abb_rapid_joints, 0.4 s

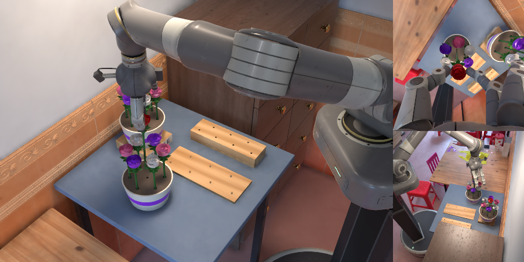R joints -28 62 -79 98 36 88 8, 584 -211 1098, -1 -4 -100, -12 -99 4, 34, tips 0 -30 176, 30 119 162, 0 27 178, -30 121 160. Torso joints 892. Base. Camera 574 713 1827, -11 -75 -65, -99 15 0
MoveAbsJ [-28.4,62.2,-78.6,98.2,36.0,88.3,7.8], vmax, fine, tool0;
g_MoveTo 34.2;
Set_thumb [0.0,-30.1,176.1];
Set_index [30.3,118.7,162.3];
Set_middle [0.0,27.4,178.4];
Set_ring [-30.3,121.3,159.9];
Set_torso [891.8];
Set_base [0.0,0.0,0.0];

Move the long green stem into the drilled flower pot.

MoveAbsJ [-28.3,63.6,-77.9,98.0,36.9,87.5,8.4], vmax, fine, tool0;
g_MoveTo 31.5;
Set_thumb [0.0,-29.3,176.1];
Set_index [30.3,122.5,158.7];
Set_middle [0.0,25.9,178.0];
Set_ring [-30.3,122.0,159.5];
